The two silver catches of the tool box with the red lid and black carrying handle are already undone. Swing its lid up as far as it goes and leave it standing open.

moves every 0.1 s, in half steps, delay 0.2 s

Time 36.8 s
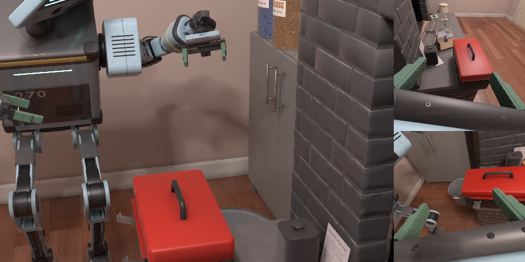C523 R399627588578542547550504413110e308651601 L506625687501533406401515505110e453643782

hold
R500494500 L500494500
R500478503e497472502 L500480503e508500497
R500458503e493450508 L500462503e515492496
R500448503497500500500e496438508 L498452501e517478500
R500450500e498442507 L499448498500500500500e520472500
R500454497e499446506 L500452497e517474500
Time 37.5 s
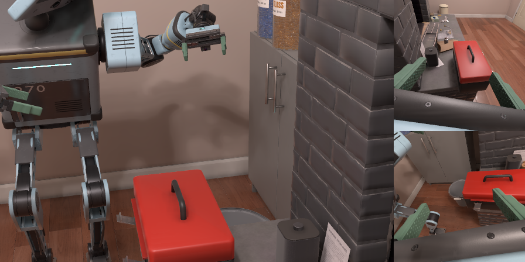C523 R398620588578542547550504413110e307645601 L506618688501533406401515505110e455642782

R500462497e498452507 L502460499e514476499
R500470500e499458508 L502468499e510480497
R499482498503500500500e497468510 L500480497e508490494
R502496499 Le505498494
R502504499
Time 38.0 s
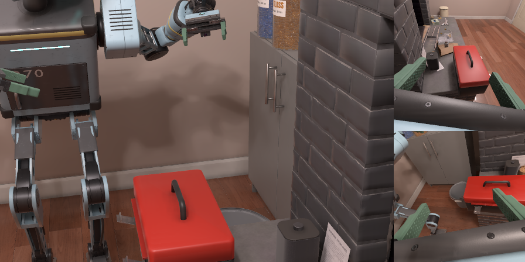C523 R398609588578542547550503413110e307630603 L506607688501533406401515505110e460635782

L500500500
hold
hold
L497500500498504501486
L492502499495510504500
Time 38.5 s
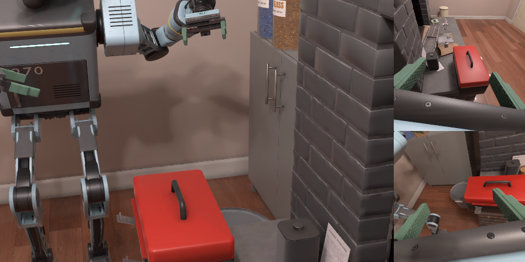C523 R399610588578542547550505413110e307629604 L506607687501533406401515505110e460635781

L483506497492520509500
L478510497488528511500
L478516494488532511500
L480522490491534512500
L485538474494536509500
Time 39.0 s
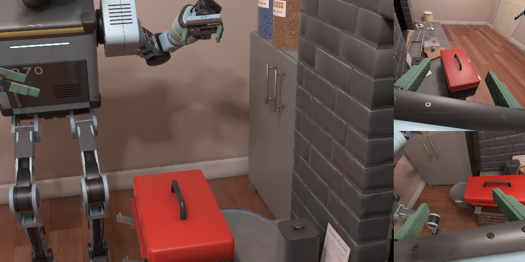C523 R399609588578542547550504413110e307629604 L503609687483526405403510520096e462639778

L489556456498532507500
L494570438501524502500
L494574428506516498500
L492574422508510494500
L487572418510504493500
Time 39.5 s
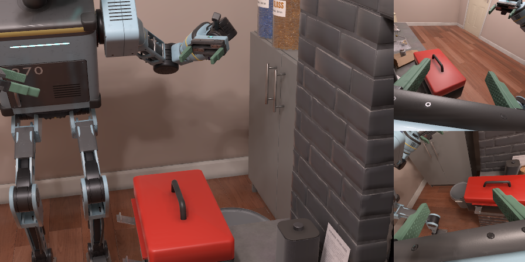C523 R399609588578542547550504413110e307629604 L500623676456521413411505546096e472645770

L481570417511500492500
L477566418510500490500
L471564417510498490500
L467564418510496490500
L461562420510496490500
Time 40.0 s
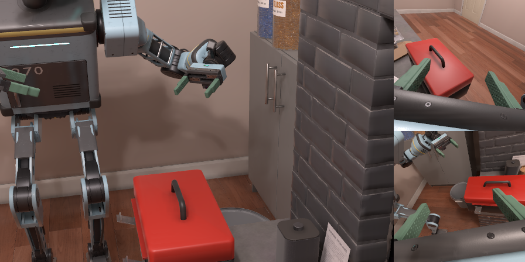C523 R399609588578542547550504413110e307629604 L495642653454531417414507550096e481648763

L456558421510496490500
L452554421510494490500
L446552423510494487500
L441548427510494487500
L438546429510492487500
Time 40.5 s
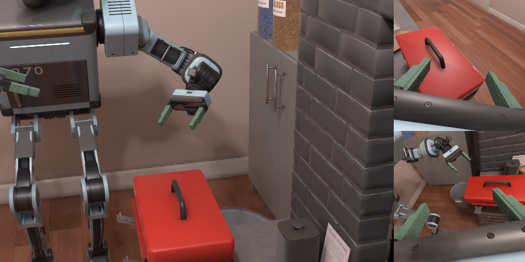C523 R399609588578542547550504413110e307629604 L483658631460543419413509548096e493647753

L432544431510492487500
L428540434512492486500
L425536436515490484500
L421534437517488483500
L417530445517488480500
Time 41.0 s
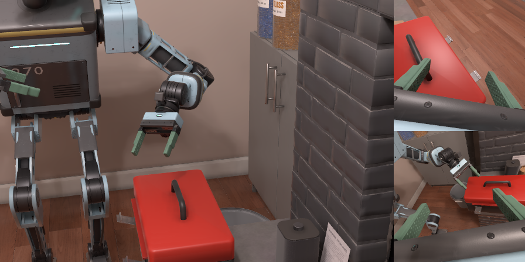C523 R399609588578542547550504413110e307629604 L464671613471557423412515545096e500653731

L417526452519488479500
L435516466516488481500
L455508479511490484500e475508429
L462506486510492487500e527470425
L466506488510492487500e561436408
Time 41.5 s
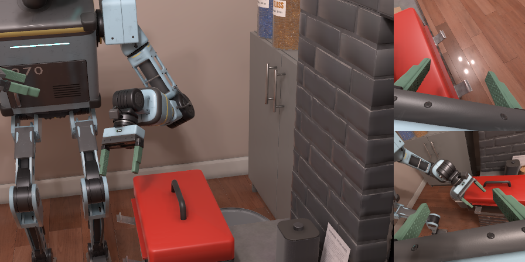C523 R399609588578542547550504413110e307629604 L444678600491572431411525538096e483671701

L466508488514490482500e546428387
L463508490519486476500e502442379
L464504495520482473500e465464389
L467498499520482473500e450472402
L475494503520484473500e452468411
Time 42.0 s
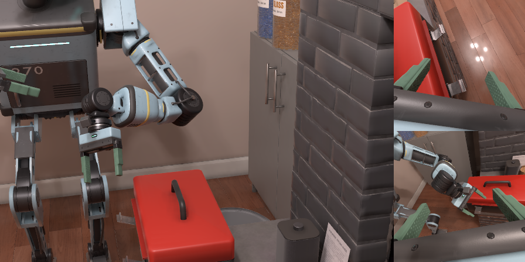C523 R399609588578542547550504414110e307629604 L434680597512580442412536532096e490658675

L482490503519484471500e457458418
L488492504515484474500e469436418
L494492505513484478500e483402413
L502494503512484476500e483386416
L510494500510482473500e468390427
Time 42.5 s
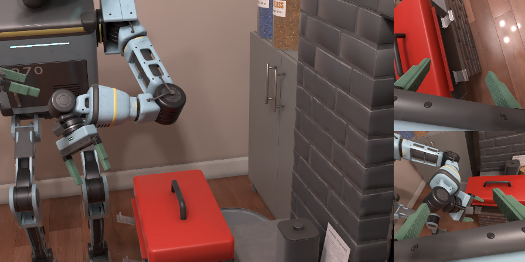C523 R399609588578542547550504413110e307629604 L429679598541582459419553526096e478647650

L518498497507480470500e456410443
L524508489502480469500e452436458
L533520481496482471500e453458470
L543538471485484474500e456472478
L550550460477488475500e455482483
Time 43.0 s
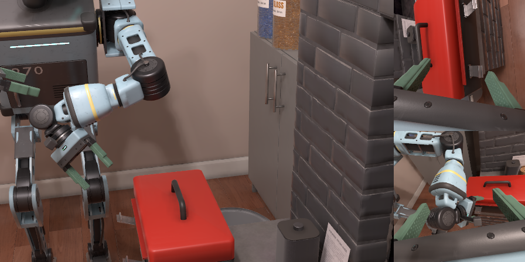C523 R399609588578542547550504414110e307629604 L433679596568568473433573516096e469621632

L554558455471494481500e464506492
L545554457473498487500
L531542472480500493500
L517526483488500497500
L507510492494502499500
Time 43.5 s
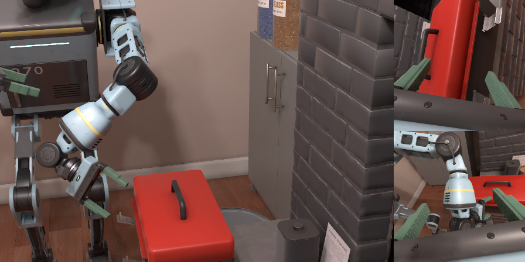C523 R399609588578542547550504413110e307629604 L446693586581548467447585493096e459620629

L502504499
hold
hold
L506506501
L517512500
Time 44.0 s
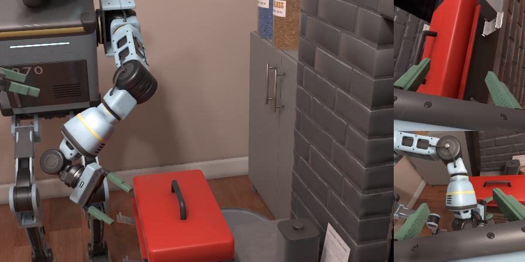C523 R399609588578542547550504413110e307629604 L448695584582546465448585490096e458622630

L532518499
L540522497
L545522497
L544518499
L538514501
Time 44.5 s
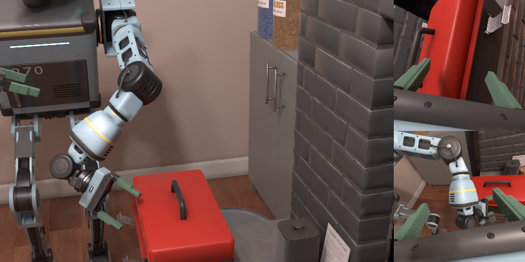C523 R399609588578542547550504413110e307629604 L455699584582546465448585490096e461624631

L533510501
L523504498
L514500499
hold
hold
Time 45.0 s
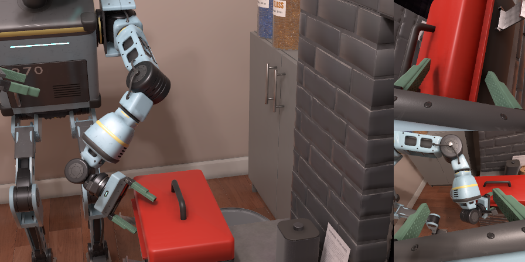C523 R399609588578542547550504413110e307629604 L464702584582546465448585490096e467624633

L500500500
hold
L500500500500498500477
L499496498
L497488500
L503470500500500500500
L508452501
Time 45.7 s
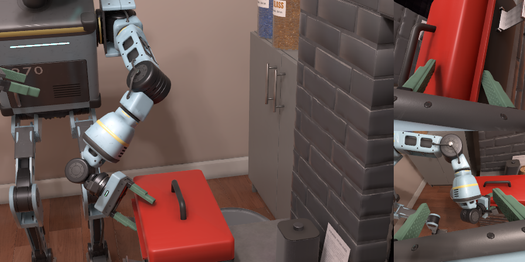C523 R399609588578542547550504413110e307629604 L464702584581546465448585490074e467624633

L516430501500500503500
L525416504499498506500
L538412507497498510500
L549416509498498511500
L564426512499496516500e578432542
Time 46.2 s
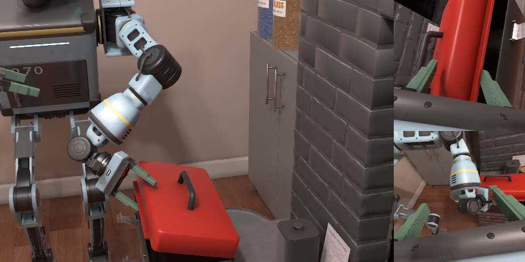C523 R399609588578542547550504414110e307629604 L467685584579550465444582490074e475613633

L576438516498494521500e583438555
L585454517499494526500
L589466519500494530500
L590474518501494534500
L591480519501494534500
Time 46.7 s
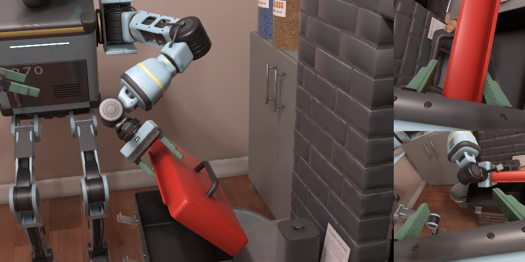C523 R398609588578542547550504413110e307629604 L484669588569564466429569486073e497597646

L591484519501494534500
L591486519499496536500e552494594
L590490518496498535500e542494591
L589500519495500534500
L580506518494500532500
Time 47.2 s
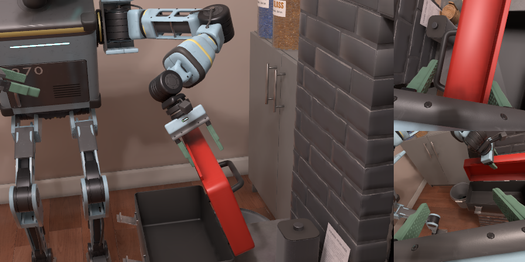C523 R399610588578542547550505413110e307629604 L508664592545584469411542483073e516593672

L569512516495500531500
L556514511496500528500
L543514508495500524500
L526510505496500515500
L515506504497500510500
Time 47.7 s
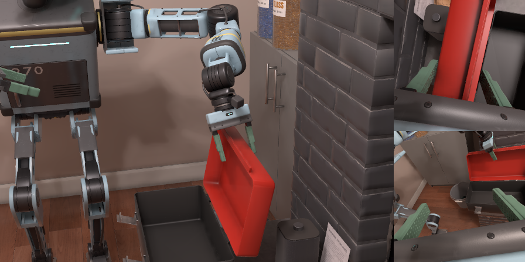C523 R399609588578542547550504413110e307629604 L528666596520591464403514481073e522596689

hold
hold
L500500500
hold
L500498500500500500537
L498492504
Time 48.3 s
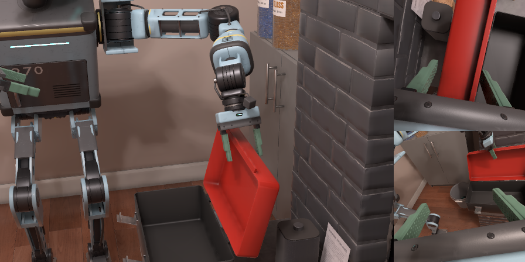C523 R399609588578542547550504413110e307629604 L531667597514592462402507481073e523597692

L496482508
L491466514
L487450522
L480440530
L469434533499498498500
